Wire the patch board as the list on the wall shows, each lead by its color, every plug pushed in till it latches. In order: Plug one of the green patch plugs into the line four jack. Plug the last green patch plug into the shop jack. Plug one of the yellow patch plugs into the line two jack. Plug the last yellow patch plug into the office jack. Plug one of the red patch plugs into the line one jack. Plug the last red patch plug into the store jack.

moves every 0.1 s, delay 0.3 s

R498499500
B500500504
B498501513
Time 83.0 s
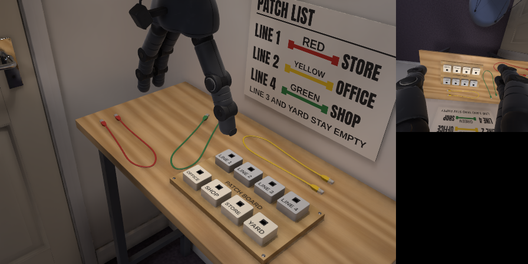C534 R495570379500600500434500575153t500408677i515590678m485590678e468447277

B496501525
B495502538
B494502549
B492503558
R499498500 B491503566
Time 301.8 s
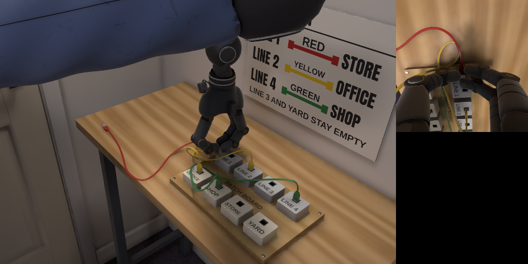C534 R515640444500600501586499552001t500486659i515513660m485506657e513517341

hold
hold
hold
hold
hold
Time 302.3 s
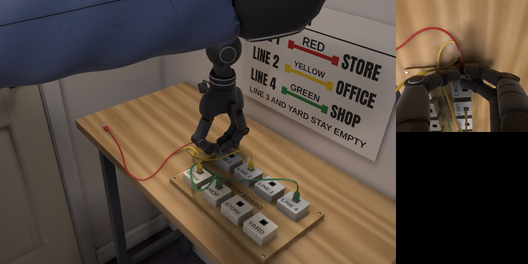C534 R515640443500600501586499552001t500486659i515513660m485506657e513517340

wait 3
R499498498
R499497498
R500496498
R500496498
R499496498
R499496498
R500495498
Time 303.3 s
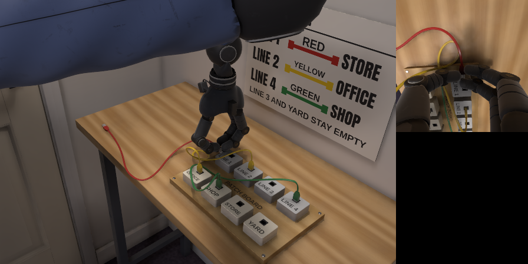C534 R515640443500600501586499552001t500486659i515513660m485506657e513517340

R500495498
R500495498
R500495497
R500496497
R500496498
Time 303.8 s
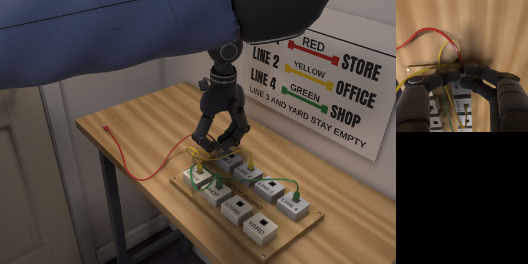C534 R515638443500600501586499552001t500486659i515513660m485506657e513517339

R500495498
R500496497
R501497496t500506495i500493497
R502497496
R502498496
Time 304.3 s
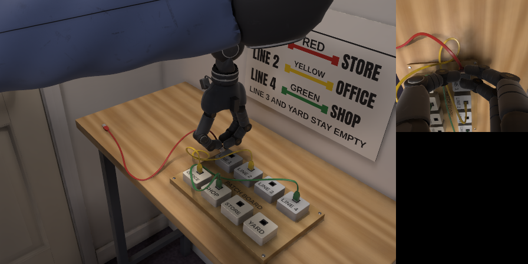C534 R516637442500600501586499552001t500486659i515513660m485506657e514518337

R501498495
R500498496
R500498498
hold
hold
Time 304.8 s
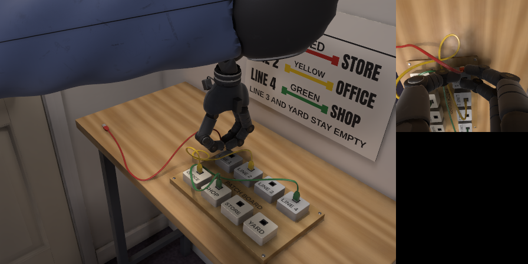C534 R517636440500600501586499552001t500486658i515513660m485506657e514520335

hold
hold
hold
hold
hold
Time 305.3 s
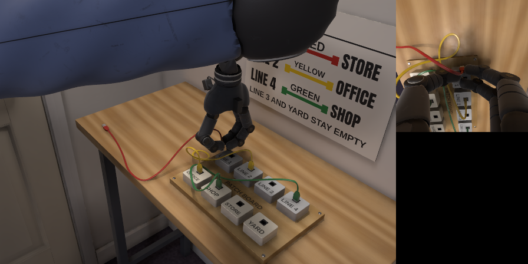C534 R517636440500600501586499552001t500486658i515513660m485506657e514520335

hold
R499495499t500507496i500491495m500499500e499494503
R498492499500499500500t500511493i500487493m500496498e497486505
R498489500500495500500t500513492i500486492m500494497e496482504
R499490499500489500500i500485492e497487501
R501491498501482500500t500513492i500484491e498493498
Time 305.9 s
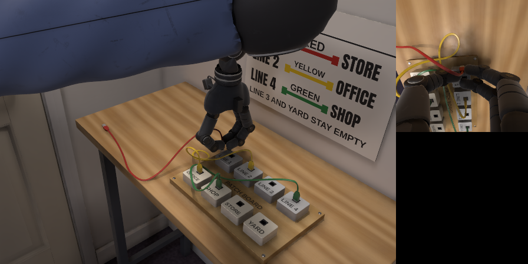C534 R517635440500600500585499553000t500487658i515514661m485504656e513516336

R502494497502477501500t500513492i500483491m500497499
R503496497502476501500i500483490
R503497497501476501500
R503497497501475501500
R502498498501475501500
